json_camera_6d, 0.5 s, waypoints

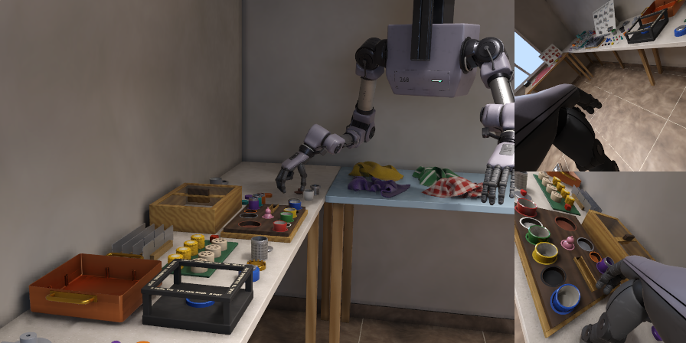R 134 64 2321, -1 98 20, -95 6 -30, 60, tips 15 9 125, 24 84 126, 5 84 126, -11 40 66, -27 37 59. L 623 60 1609, -1 98 20, 60 -16 78, 96, tips 15 12 123, 26 -105 124, 5 -106 125, -16 -106 122, -40 -102 103. Base. Camera 628, 0 -98 -20
{"right": {"position": [0.134, 0.064, 2.321], "rotation": [0.309, 0.191, -0.932, -0.951, 0.056, -0.304], "gripper": 0.060, "thumb": [0.015, 0.009, 0.125], "index": [0.024, 0.084, 0.126], "middle": [0.005, 0.084, 0.126], "ring": [-0.011, 0.040, 0.066], "little": [-0.027, 0.037, 0.059]}, "left": {"position": [0.623, 0.060, 1.609], "rotation": [-0.800, -0.127, 0.586, 0.600, -0.160, 0.784], "gripper": 0.096, "thumb": [0.015, 0.012, 0.123], "index": [0.026, -0.105, 0.124], "middle": [0.005, -0.106, 0.125], "ring": [-0.016, -0.106, 0.122], "little": [-0.040, -0.102, 0.103]}, "base": [0.000, 0.000, 0.000]}

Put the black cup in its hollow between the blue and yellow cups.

{"right": {"position": [0.141, 0.088, 2.375], "rotation": [0.278, 0.196, -0.940, -0.961, 0.049, -0.274], "gripper": 0.061, "thumb": [0.015, 0.009, 0.125], "index": [0.024, 0.084, 0.126], "middle": [0.005, 0.084, 0.126], "ring": [-0.012, 0.040, 0.066], "little": [-0.027, 0.038, 0.059]}, "left": {"position": [0.623, 0.060, 1.609], "rotation": [-0.801, -0.125, 0.586, 0.599, -0.159, 0.785], "gripper": 0.096, "thumb": [0.015, 0.012, 0.123], "index": [0.026, -0.105, 0.124], "middle": [0.005, -0.106, 0.125], "ring": [-0.016, -0.106, 0.122], "little": [-0.040, -0.102, 0.103]}, "base": [0.000, 0.000, 0.000]}
